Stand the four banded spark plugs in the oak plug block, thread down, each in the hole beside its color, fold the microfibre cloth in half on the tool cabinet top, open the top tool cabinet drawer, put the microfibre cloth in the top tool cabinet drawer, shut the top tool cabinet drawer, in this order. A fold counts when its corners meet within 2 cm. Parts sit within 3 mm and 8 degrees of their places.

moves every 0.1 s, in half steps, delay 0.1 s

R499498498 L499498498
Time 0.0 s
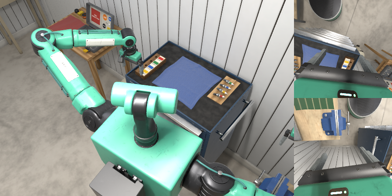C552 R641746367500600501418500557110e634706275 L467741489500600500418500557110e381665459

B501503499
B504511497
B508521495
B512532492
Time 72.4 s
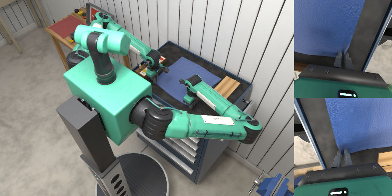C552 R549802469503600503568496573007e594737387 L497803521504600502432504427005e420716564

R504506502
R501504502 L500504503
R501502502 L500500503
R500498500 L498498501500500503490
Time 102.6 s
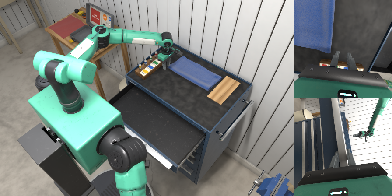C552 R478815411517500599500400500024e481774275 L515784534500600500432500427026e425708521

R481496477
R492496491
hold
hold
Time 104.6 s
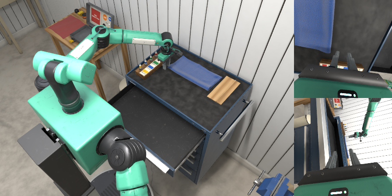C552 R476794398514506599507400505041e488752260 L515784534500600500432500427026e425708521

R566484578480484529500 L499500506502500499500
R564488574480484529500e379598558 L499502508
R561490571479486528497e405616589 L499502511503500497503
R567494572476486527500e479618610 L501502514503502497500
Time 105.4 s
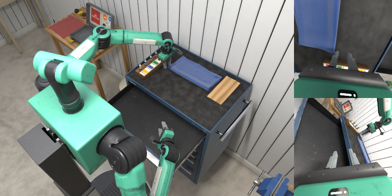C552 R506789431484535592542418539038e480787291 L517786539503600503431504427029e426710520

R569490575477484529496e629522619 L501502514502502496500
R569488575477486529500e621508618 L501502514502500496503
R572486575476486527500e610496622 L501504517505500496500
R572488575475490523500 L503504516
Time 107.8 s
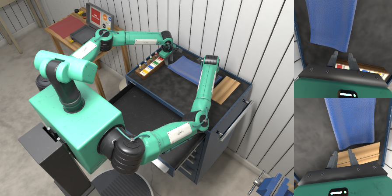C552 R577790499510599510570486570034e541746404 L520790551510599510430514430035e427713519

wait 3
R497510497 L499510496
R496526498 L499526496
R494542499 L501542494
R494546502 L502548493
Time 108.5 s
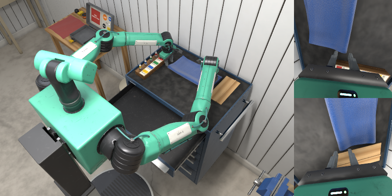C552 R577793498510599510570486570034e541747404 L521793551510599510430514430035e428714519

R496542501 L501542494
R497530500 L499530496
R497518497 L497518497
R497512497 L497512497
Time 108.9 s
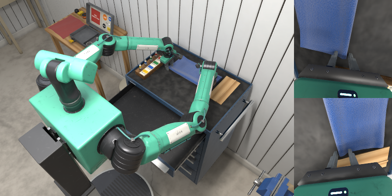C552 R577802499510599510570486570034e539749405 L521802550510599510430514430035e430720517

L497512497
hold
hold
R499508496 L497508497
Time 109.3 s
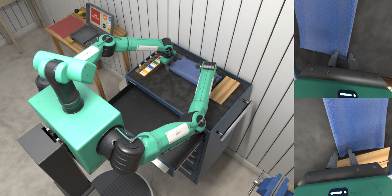C552 R576802499510599510570485570033e538749406 L521802550510599510430514430035e431720516

R499506496498500501494 L497506497500500500493
R500506497 L500506500
R503506500500500500487 L503504503500500500489
R505504503 L504504505
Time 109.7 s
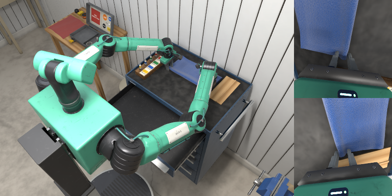C552 R577802499510599510570486570021e538749406 L521802551510599510430514430020e431720516

R505504503500500500490 L504504505500500500490
R505504503500500500490 L504504505500500500490
R505506503497500500495 L503506503498500501495
R505504503497500500495 L504506505498500501495
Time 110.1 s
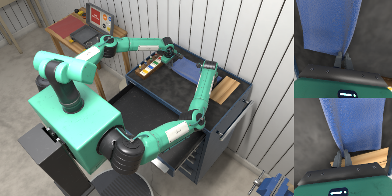C552 R578802501510599511570486570007e538748407 L523802552511599510430514430007e432721515

R504504502 L504504505
R503502500 L501502502
R502498499 L499500498501500502500
R500496497 L497496500
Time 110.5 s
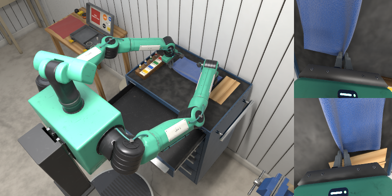C552 R579802502510599510570486570007e537746409 L524802553510599509430514430007e435721514

R499494496 L496494498
hold
hold
hold
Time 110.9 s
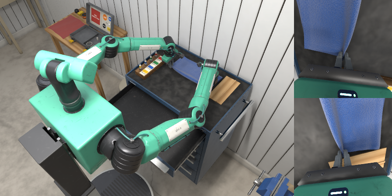C552 R579801502510599510570486571007e538746409 L524802553510599510430514430007e434721514

hold
hold
R498498494
hold
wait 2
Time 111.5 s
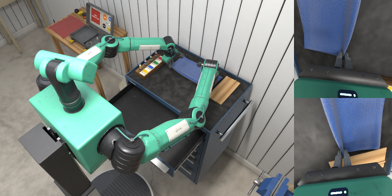C552 R579801501510599509570486571007e538746409 L524802553510599510430514430007e434721514

R495492494 L492492494
R490484488 L488484489
R481476477e505518481 L479474478
R469470466 L469468466
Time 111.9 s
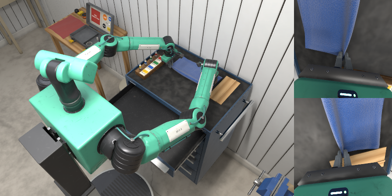C552 R578800501510599510570486570007e539747407 L523800552510599510430514430007e432719516

R452470448500500503500 L452468448498500501500
R440474433497500503500e529528435 L437474433497498503500
R427484420495498504500 L425480422495498504500
R422488414494498505500e527524426 L420486415494498505500
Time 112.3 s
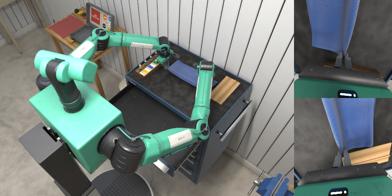C552 R569794491509599509570487570007e543754395 L514795542509599509431513429007e420713523

R419492411494498508500e526518427 L418492412494498505500
R420492413494498508500e527506432 L419494411495498507500
R418498412494498508500e525502433 L419496411495498507500
R418500412494498505500e529490435 L419500414492498506500
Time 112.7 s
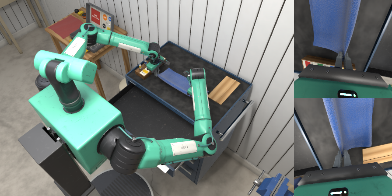C552 R553792473506600506569492572007e549759378 L498793525506600506431509428007e405708528

R419504411492498506500e530482439 L419504414492498506500
R420508413492498506500e524486444 L420508413492498506500
R423520416494498508500e508504447 L423518416e473504504
R427532420 L427530420497498505500
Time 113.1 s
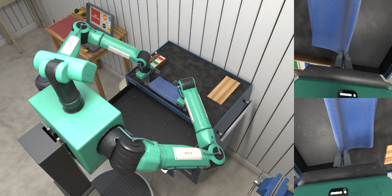C552 R537793456503600502568496573007e555757364 L481794507503600502432503427007e395707531

R432544427495500504500 L432544427
R434556430497500503500 L434558430497500503500
R437564433 L438564434
R441564435 L440564436
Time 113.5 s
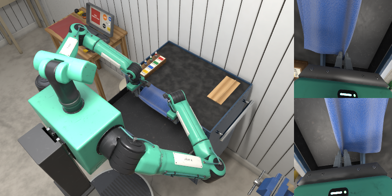C552 R522803440500600500568500573007e553761353 L467803491501600501432501426006e390712531

R444562438 L444560438e501540494
R446558441 L446558441
R449556444 L450554445
R454548450 L454550450
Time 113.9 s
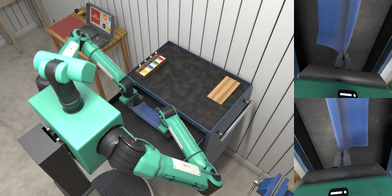C552 R510816427500600500568500573007e549767342 L455816478500600500432500426006e389720530

R460540455 L459540456
R468530464 L467530463
R477518475 L477518475
R484510484 L486510486
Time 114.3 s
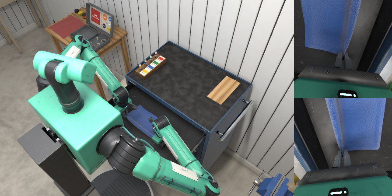C552 R502825418500600500568500573007e546770335 L447825469500600500432500426006e388729529

L492502494
hold
hold
hold
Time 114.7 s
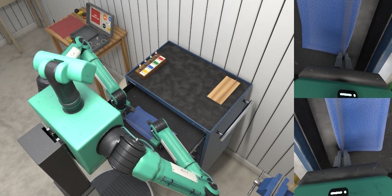C552 R500827416500600500568500573007e545771334 L445827467500600500432500426006e388731528

hold
L500500500
R500500500
L500500500
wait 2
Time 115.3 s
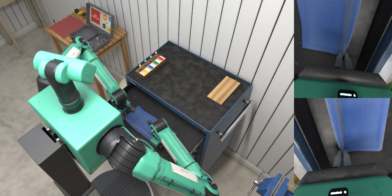C552 R501827417500600500568500573007e545771334 L445827468500600500432500426006e388731528

hold
R499496498500500500508 L499496498500500500508
R499496498500500500523 L499496498500500500523
R499496498 L499496498e507490502
R499494498 L499494498e507490502
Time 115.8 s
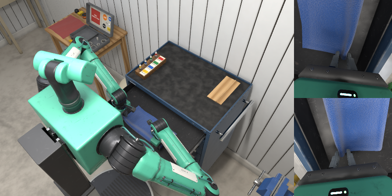C552 R501826417500600500568500573030e545771334 L445826468500600500432500426030e388730528

R499486498 L500486500
R497474500 L499474498
R493454498498500501500 L498452501
R486434493494500505495 L497432505500500500507
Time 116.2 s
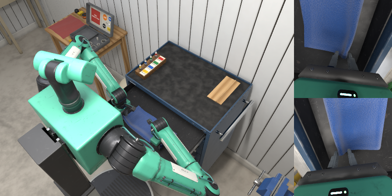C552 R500824417500600500568500573030e545770335 L445824468500600500432500426029e388728529

R473418483488500510500 L494414515
R454414473483500514488e523476538 L489402525500500500516e463432512
R435428462483500517500e534462547 L479402538e444426510
R419450452483500517495e531462547 L468408549500500500507e421430505
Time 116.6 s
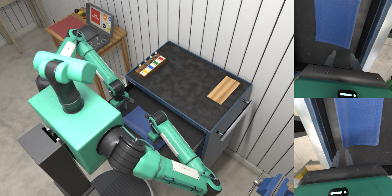C552 R495808413493600493568510573013e549767340 L444807471500600500432500426053e382717531

R407476444481500515500e510488541 L459420557
R401494439483500514500e496502537 L456430557
R408518438486500511500e487518519 L464450545
R425536443491500508500 L477468529
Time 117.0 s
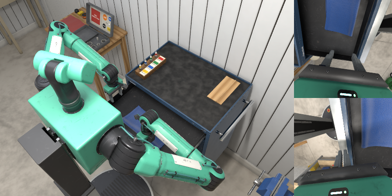C552 R477802403483597481566526571006e552764348 L437789483501600500432500426060e362704531

R449554457497500505500 L490486513
R473560470
R490552485 L502498499
R498534494
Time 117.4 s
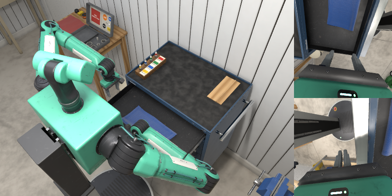C552 R465812394479595477564531570006e547769346 L433785487501600500432500426060e355702529

R499518498
hold
hold
hold
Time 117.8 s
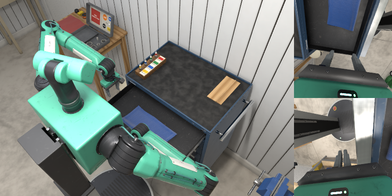C552 R465817393479595477564531570006e546771344 L434785487500600500432500426060e356702529

hold
hold
L500498497
hold
hold
L500498497
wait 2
R504498502
R510498510
R521500522
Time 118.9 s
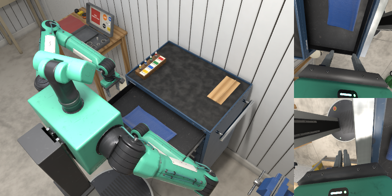C552 R465817394479595477564531570006e546770344 L434785487500600500432500426060e356702529

R529500533502500499500
R542500545505500496500
R554500556508500494500
R571500577513500487500
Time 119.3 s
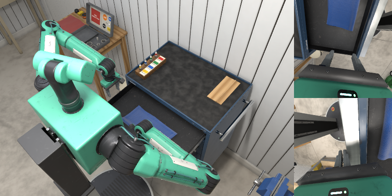C552 R471817400480595478565530570003e548768346 L434785487500600500432500426060e356702529

R577500581514500486500 L502500499
R581500586517500486500
R580500585519500485500
R580498585517500483500
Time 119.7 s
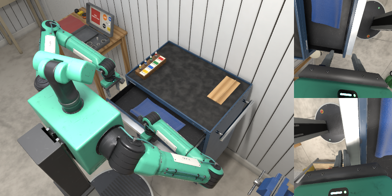C552 R486817416488598487567518572005e552763351 L434785487500600500432500426060e356702529

R577498584516500484500
R577498584514500489500
R576496583509500492500
R569496575
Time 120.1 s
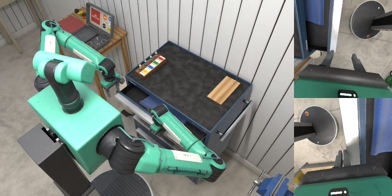C552 R502818433498600498568503573004e554759356 L434785486500600500432500426060e356702529

R560496564503500497500
R546498550
R535498536
R523498525
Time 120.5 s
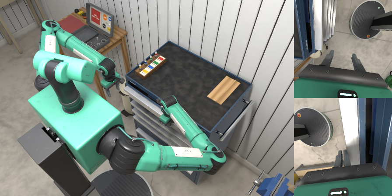C552 R515817448499600500568501573005e555756363 L434785487500600500432500426060e356702529

R519498520
R514498514
R508498506
R504498502
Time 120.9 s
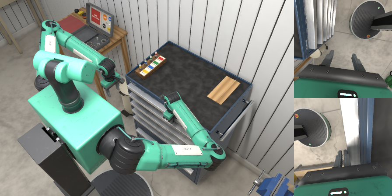C552 R519817453500600500568500573005e555755366 L434785487500600500432500426060e356702529

hold
hold
hold
R495494491
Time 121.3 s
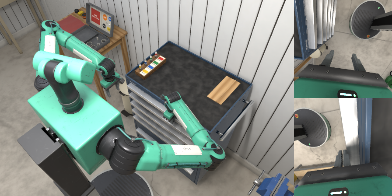C552 R519817453499600500568501574004e555755366 L434785487500600500432500426060e356702529

R486488483502500499522
R471474467
R460456455500500500533
R458430452
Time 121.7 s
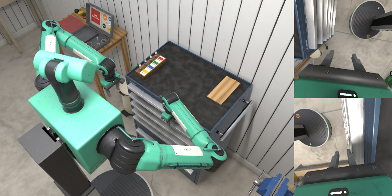C552 R515814449500600500568500573036e555755364 L434785487500600500432500426060e356702529

R460412455499500498513
R464406460
R468408464498500501500
R475426469
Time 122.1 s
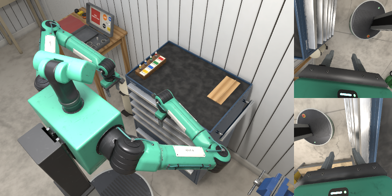C552 R508796440501600501568499573060e558751362 L434785487500600500432500426060e356702529

R483450480
R490476488
hold
hold
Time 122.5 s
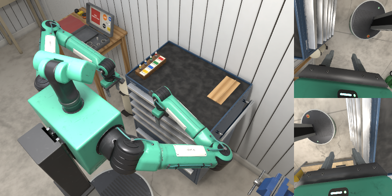C552 R504787436500600500568500573060e560747362 L434785487500600500432500426060e356702529

hold
hold
hold
hold
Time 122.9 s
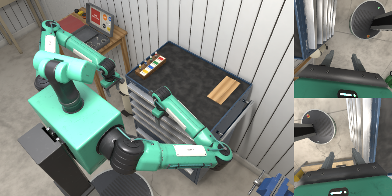C552 R504787436500600500568500573060e560747363 L434785487500600500432500426060e356702529

hold
hold
hold
hold
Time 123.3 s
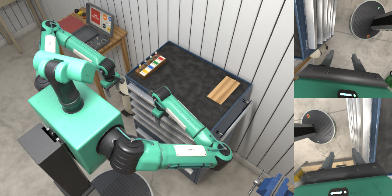C552 R504787436500600500568500573060e560747363 L434785487500600500432500426060e356702529

done
